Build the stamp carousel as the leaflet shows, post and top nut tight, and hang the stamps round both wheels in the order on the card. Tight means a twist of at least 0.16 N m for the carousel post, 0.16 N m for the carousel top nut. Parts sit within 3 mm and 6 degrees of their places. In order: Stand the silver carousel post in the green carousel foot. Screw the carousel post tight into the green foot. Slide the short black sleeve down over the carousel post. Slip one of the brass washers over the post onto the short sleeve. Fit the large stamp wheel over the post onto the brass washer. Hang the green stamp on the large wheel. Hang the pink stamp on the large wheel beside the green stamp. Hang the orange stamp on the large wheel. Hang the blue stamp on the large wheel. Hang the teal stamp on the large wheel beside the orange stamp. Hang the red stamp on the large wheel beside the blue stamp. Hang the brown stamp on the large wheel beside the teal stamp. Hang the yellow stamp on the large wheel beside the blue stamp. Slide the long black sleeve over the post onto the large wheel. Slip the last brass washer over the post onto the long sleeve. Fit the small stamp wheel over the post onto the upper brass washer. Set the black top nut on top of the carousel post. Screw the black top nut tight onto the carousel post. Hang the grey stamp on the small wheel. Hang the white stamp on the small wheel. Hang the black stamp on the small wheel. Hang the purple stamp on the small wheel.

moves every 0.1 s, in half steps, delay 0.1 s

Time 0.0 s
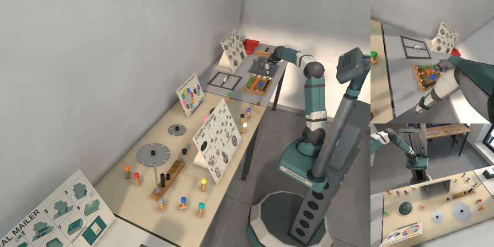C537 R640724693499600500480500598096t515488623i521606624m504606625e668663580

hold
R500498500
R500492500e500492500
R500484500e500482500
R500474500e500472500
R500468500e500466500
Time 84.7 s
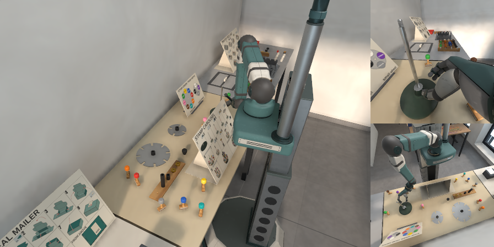C537 R570755644447573543562500578035t515523624i524573625m506573625e582628602

R472372458500492500500t500497500i501500500m500499500
R458380458500490500500i500500501
R444392462498486502500m500500501
R422406472498480502500
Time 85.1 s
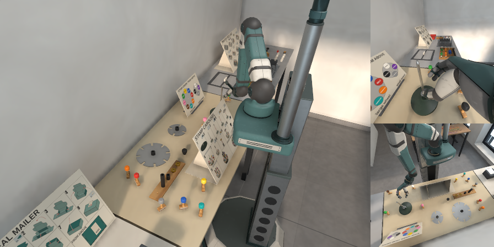C537 R565730636445573540558500581037t515521624i524573626m506573625e579603586

R404420476496476502500
R386438472494472502500
R374456462494470502500
R370476448492468502500
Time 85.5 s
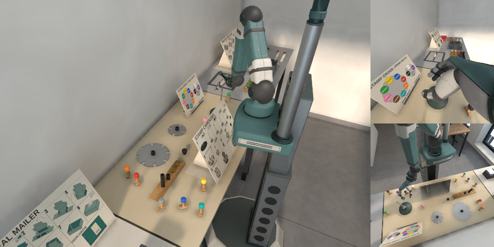C537 R545715630438574528544503590037t515521624i524573626m506573625e571591570

R372490434490468504500
R378500420488470504500
R384508410486470502500
R392516400482472500500
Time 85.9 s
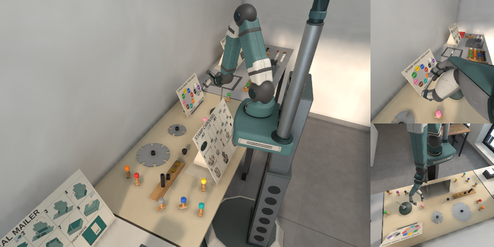C537 R521713616433574509524510597037t515521624i524573626m506573625e562589562

R400522392480472500500
R412528384478474498500
R422532378478476496500
R436534374474480494500
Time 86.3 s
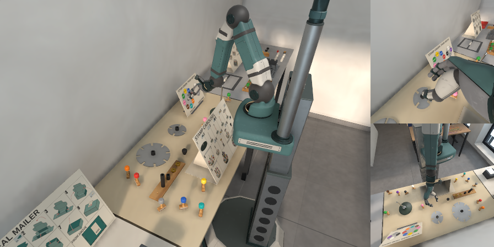C537 R501719591435575484505525597037t515521624i524573626m506573625e552589556

R450538370472482490500
R466542366470486486500
R478546364470488482500
R490548368468492476500
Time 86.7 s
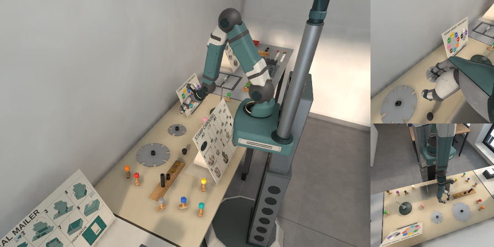C537 R495726568443575466499541591037t515521624i524573626m506573625e543591548

R494550376470498470500
R484554384470504464500
R466558388472510456500
R448562392476516446500
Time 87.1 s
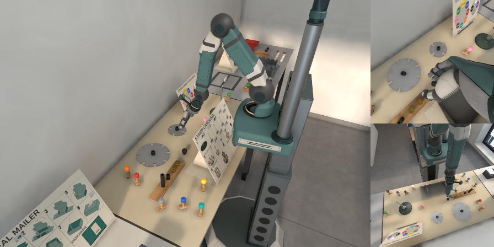C537 R493736544459576450510558581037t515521624i524573626m506573625e533596538

R438564396482522438500
R436564400492530434500
R440564406504534430500
R448560410516534430500
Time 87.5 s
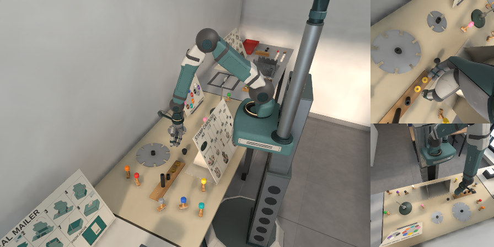C537 R482749523484583447549553569037t515521624i524573626m506573625e516613525

R456558418524532432500
R468550430528526442500
R480542442528518456500
R492528462520510472500
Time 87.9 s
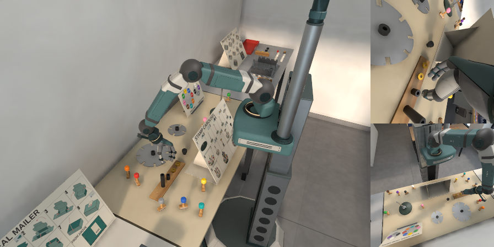C537 R475760507514592463578513561037t515520624i524573626m506573625e504642512

R500518480512506486500
R500508494504502494500
R500504500
hold
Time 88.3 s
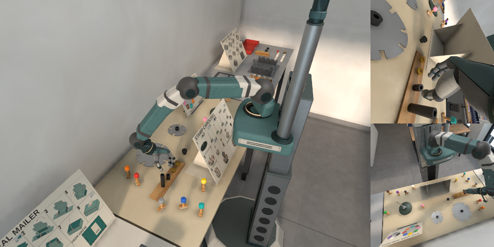C537 R475763503523593470581500559037t515520624i524573626m506573625e503650509

hold
hold
R500508498
R502518496
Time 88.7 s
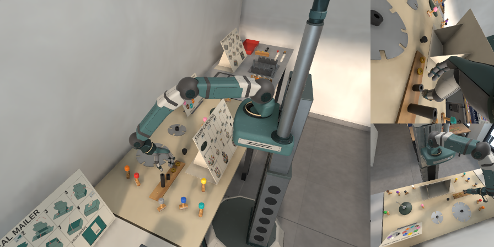C537 R475764503522593470581500559037t515521624i524573626m506573625e503650509

R506532492500498500500
R508542488500496500500
R510546488
R508540488500496500500t500504501i500493500m500495500
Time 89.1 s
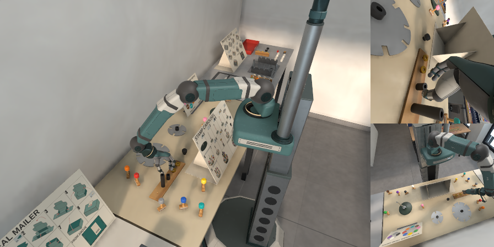C537 R476771501523593470580500561037t515521624i524573626m506573625e503657507

R506528492
R504518496t500505500i500493499m500495499
Rt500506500i500493500m500495500
Rt500505500i500494500m500495500
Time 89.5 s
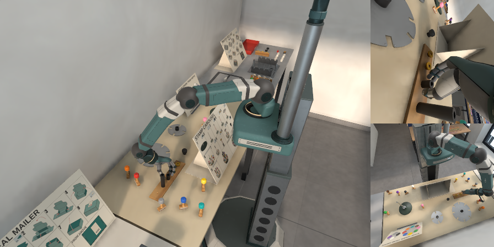C537 R478776499524593471579499562026t515525625i524565625m506567625e503660506

Rt500505500i500494500m500495500
R500500500t500505500i500493500m500495500
Rt500505500i500494500m500495500
Rt500503499i500498499m500499499
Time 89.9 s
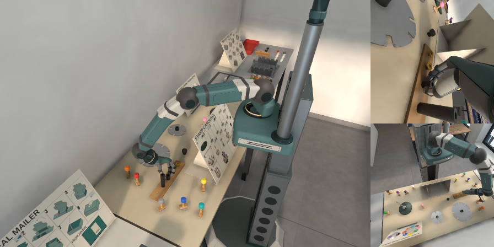C537 R477776499524593471579500562016t515530625i524559626m506562626e503660506

Rt500508497i499497498m500497498
Rt501513495i498495497m500495497
Rt501514496i498494498
Ri499493498m500494498
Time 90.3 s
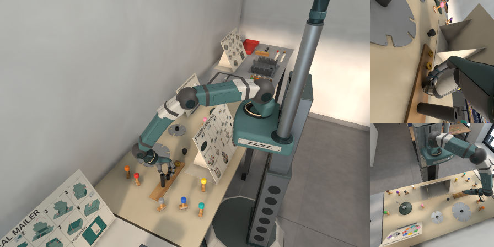C537 R477776499524593471579500562014t515532624i523558625m506562625e503660506

hold
hold
hold
R500492500
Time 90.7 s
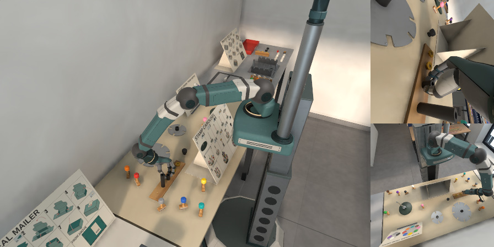C537 R477776499524593471579500562013t515532624i524558626m507562625e503660506

R500482502
R502468504498500502500
R506458514494498504500
R518450536486496506500
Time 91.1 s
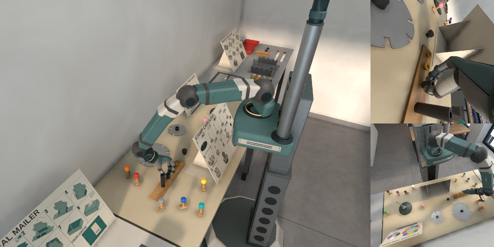C537 R478772500523593470579501562013t515532624i524558626m507562625e503653507

R532448562478492510500
R548452592468488518500
R560458616464486526500
R568462626464484530500
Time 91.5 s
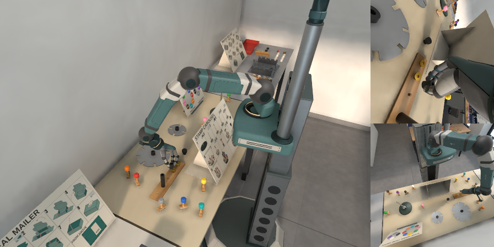C537 R485762514516588455573520565013t515532624i524558626m507562625e507631522

R570464626470482534500
R570466620476482536500
R570466618482482538500
R568464614490482538500
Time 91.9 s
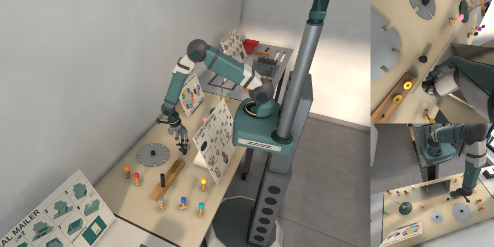C537 R499754541501579438556551566013t515532624i524558626m507562625e519614546

R564464612496482536500
R562464610502480534500
R560466608508478532500
R556464608514476530500t501512497m499493497
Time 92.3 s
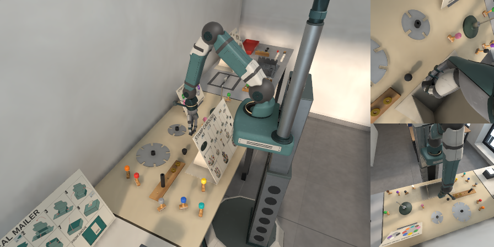C537 R512747565491576436532563571013t515532624i524558626m507562625e536603562

R556462608520472526500
R556460612524470522500
R558460614528466516500
R558458616532464512500
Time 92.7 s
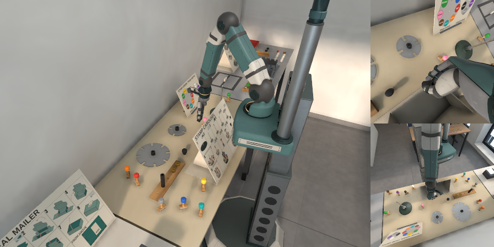C537 R524739588488583446506555583013t515532624i524558626m506562625e553596568

R558456616534462506500
R556456616538458502500
R556456616540456496500
R556456614542456490500
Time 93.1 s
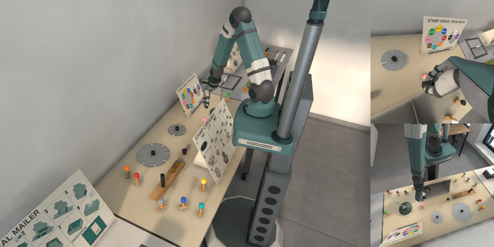C537 R536730611498594466479533592013t515532624i524558626m506562625e565592569

R556456612542456486500
R554458610544454480500
R552460606544456476500
R548464596540460474500
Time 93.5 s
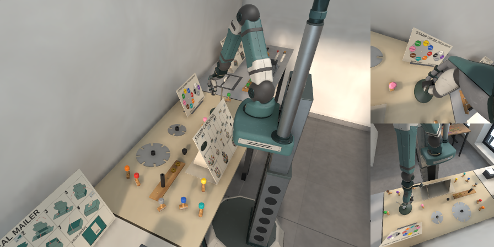C537 R547722635515599497452510587013t515532624i524558626m506562625e571591570

R542470580534468476500
R530480556524478482500
R520488536516486488500
R510494518508492492500
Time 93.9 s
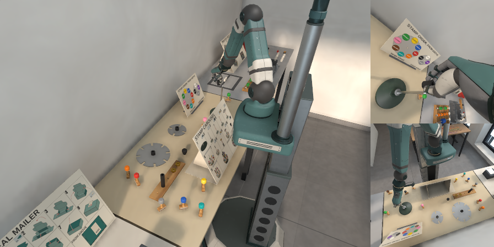C537 R555716650527594521436501577013t515532624i524558626m506562625e574592572

R504498506
hold
hold
hold
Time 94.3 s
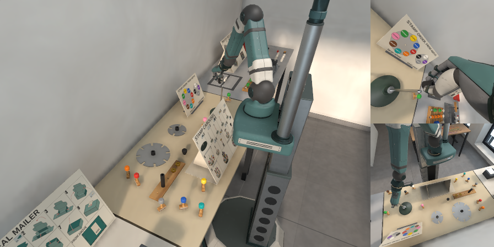C537 R556716652529593524435500576013t516532624i524558626m506562625e574592573

R506502500500504502500
R514504502500506502500
R520510504500508502500
R522514504500508502500
R518518504500508502500
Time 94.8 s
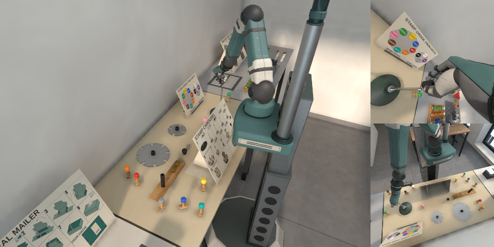C537 R559717652528593523438500578013t516532624i524558626m506562625e575593574

R512520502500506502500
R506520502
R504516502
R502514500
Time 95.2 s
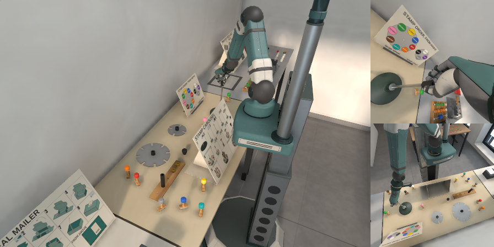C537 R561721653528594522440499580013t516532624i524558626m506562625e575595577

R500512498
R500508500
R500506500
hold
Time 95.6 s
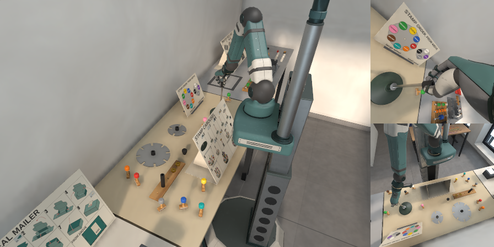C537 R561723653528593522440499580013t516532624i524558626m506562625e575596578

hold
hold
R500510500
R500524500
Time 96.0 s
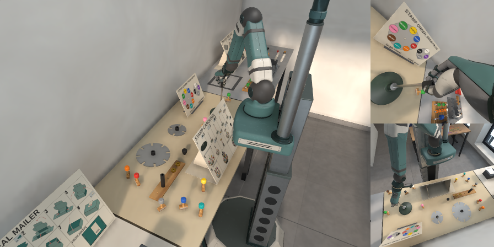C537 R561724653528593522440499580013t516532624i524558626m506562625e575597579

R500544500
R500562500
R500578500
R500586500i498493497
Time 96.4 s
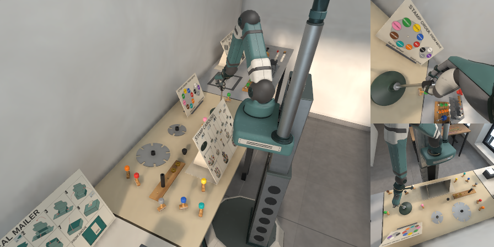C537 R561734653528594522440499580013t516532624i524558626m506562625e573605587

R500588500
R500588498
R500586498
R500582498
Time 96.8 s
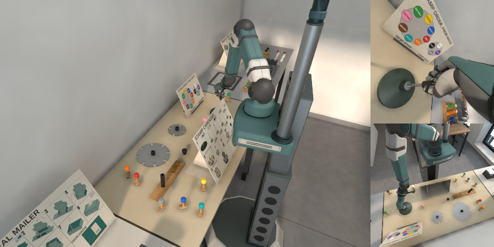C537 R561752653528594522440499580013t516532624i524558625m506562625e571619596

R500568500
R500552498
R500530498
R500516498
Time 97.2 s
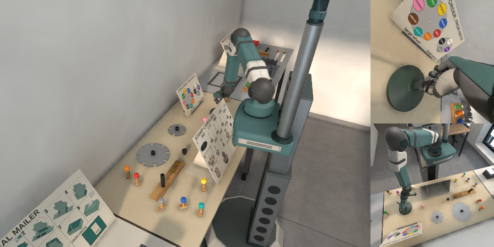C537 R561765653528594522440499580013t515532624i524558625m506562625e570629601

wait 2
R500500500
hold
Rt500509498i499495499m500495498
Rt500503499i500498499m500498499
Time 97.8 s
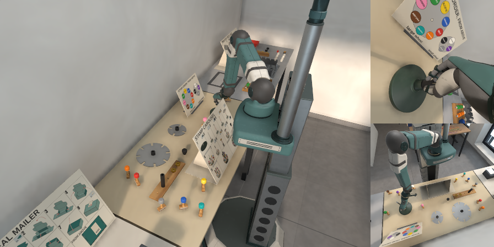C537 R561766653528593522440499580013t515532624i524558625m506562625e570630601

Rt500499500i500501500m500501500
Rt500497500i500503500m500503500
Rt500495500i500505500m500505500
Rt500489500i501514500m500512500
Rt500492500i500513500m500508500
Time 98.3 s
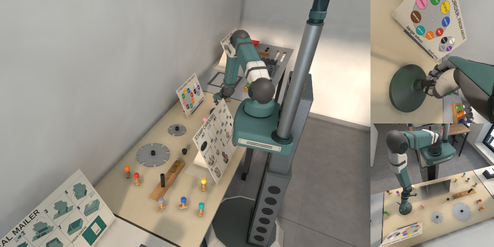C537 R561766653528594522440499580022t515527625i524562625m506566625e570630601

Ri500508500
Ri499502500m501500500
hold
hold
hold
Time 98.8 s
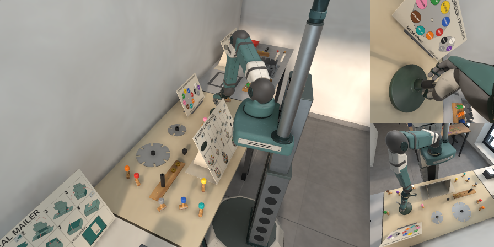C537 R561766653528593522440499580037t515521624i524573625m507573625e570630601

R496496498
R494488494500498500500
R490478490
R484468488500496500500
R482464486500496500500
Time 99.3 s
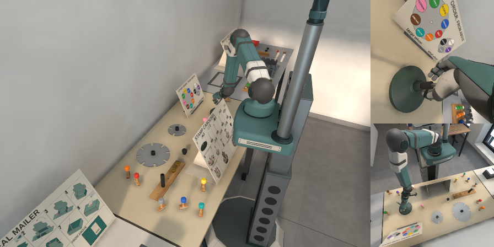C537 R559763651527594522439499580037t515521624i524573625m507573625e569626599

R482466486500496500500
R488474490500496500500
R492482494
hold
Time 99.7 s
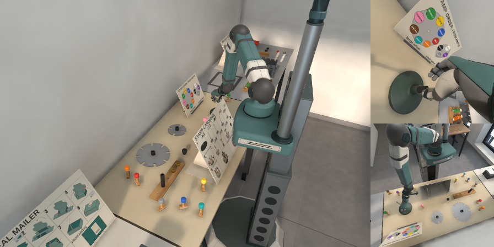C537 R556757649527593524437498578037t515521624i524573625m507573625e568620597

hold
hold
Rt500499500i500502500
Rt500492501i499510502m499492496
Rt500481501i496521501m498478479
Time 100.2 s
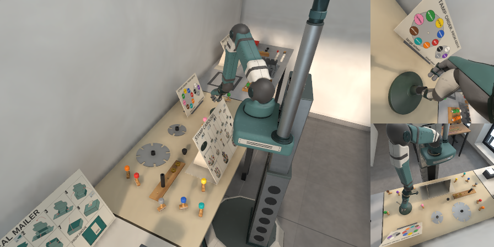C537 R556756649527593523437499578040t515519625i523577626m506571624e568620596

Rt500473499i493525499m499472459
Rt500476498i494521497m501481460
Ri496512497m501494477
Rt500493498m501498491
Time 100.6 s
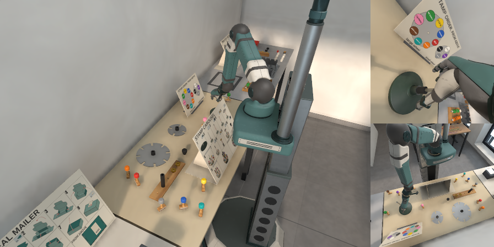C537 R556756649527593523437499578069t515490624i516604624m506543580e568620596

Ri499502499m500500495
Rm500501495
R500494500m500501497
R500488500
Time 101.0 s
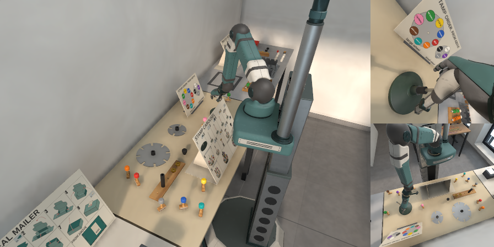C537 R556756649527593523437499578072t515487623i516606624m506544574e568620596

R498472498498498498500
R498454496
R494436492494490490500t500518502i499482502
R486426484486476480500
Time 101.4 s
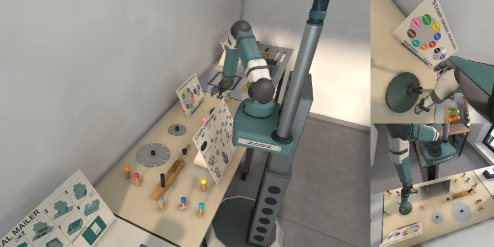C537 R555747648528593523434502576066t515491624i515601625m506544574e569612591

R474424472474458466500t500515501i500485501
R464434456464438456500t500511500i500489500
R454448440458422452500t500512500i500489500
R448464428454410452500t500502500i501500500
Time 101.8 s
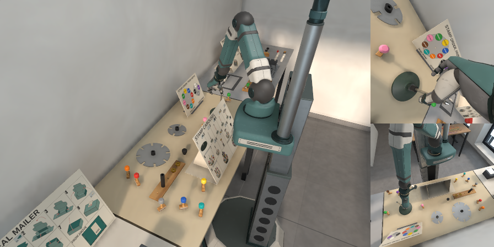C537 R550734640546587518416536540037t515511625i515581626m506544574e566600580

R442478418450402456500t501509499i501494499m500500499
R438490408448398460500t500502500i500495500m500499500
R434498398448396464500t500503500i499495500m500500501
R430504388446394470500t500503500i500496500m500500501
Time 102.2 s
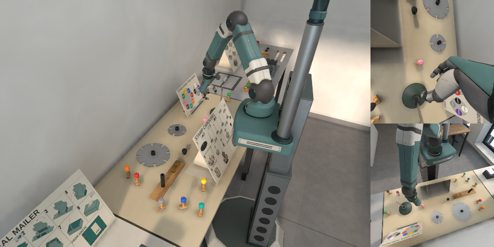C537 R538730622554580526428560464029t515515624i515576625m506543574e556601576

R428512380448394474500t501514498i501487498m500500497
R428518378450398478500t500503500i500496500m500500499
R430522378452406480500t500498500i500504500m500500501
R432526378456412482500
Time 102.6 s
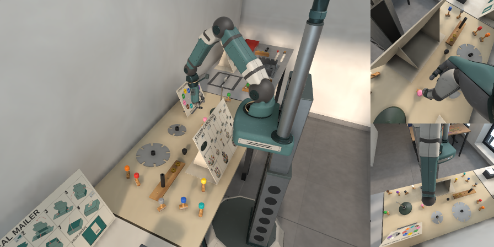C537 R522733597545582535484545412021t515521624i515571625m506543573e538607569

R432530378462418484500
R432534378466424486500
R434538378470428486500
R436540380474434486500
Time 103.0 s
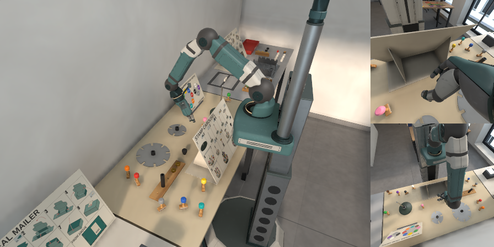C537 R507739572535586537539522411026t515518624i515576625m506543575e521617555

R436542380478438486500
R436544380482444488500
R436548380486448492500
R438552380490452492500
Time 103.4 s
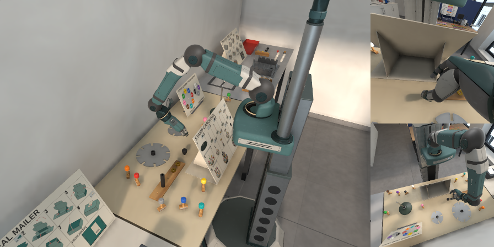C537 R493748546527588539573507432026t515518624i515576625m506543575e508630535

R442554380492456494500
R446556378494458496500
R454560380494462496500
R468562388496466498500
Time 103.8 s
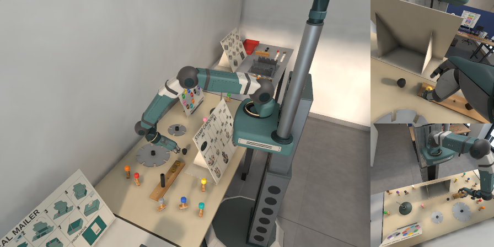C537 R482759521519589542590501457026t515518624i515576625m506543575e503647515

R484560406498474500500
R500550428498480500500
R510538456498486500500
R512524480
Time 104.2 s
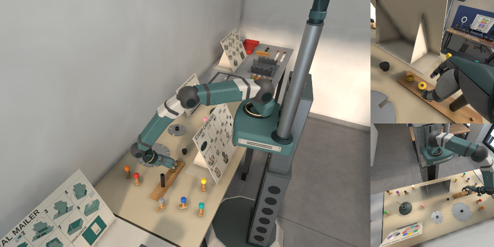C537 R481769505514589544596499471026t515518624i515576625m506543575e504659503

R508512496500498502500
R504504500
hold
hold
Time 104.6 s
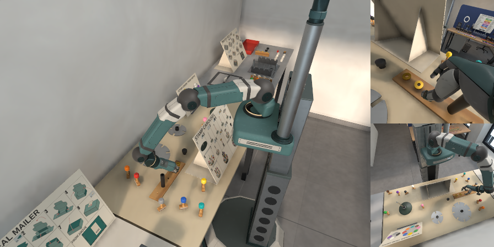C537 R482770504513589544596500472026t515518624i515576625m506543575e504659502

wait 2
R502504506
R504512512500502500500
R508522518500504500500
R510528524500506500500
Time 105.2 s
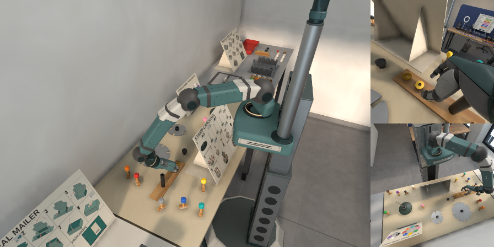C537 R482772506513589543596500471026t515518624i515576625m506543575e504660503

R510530526500506500500
R508528524500506500500t500505500i500496500
R506520516
R504512508t500505500
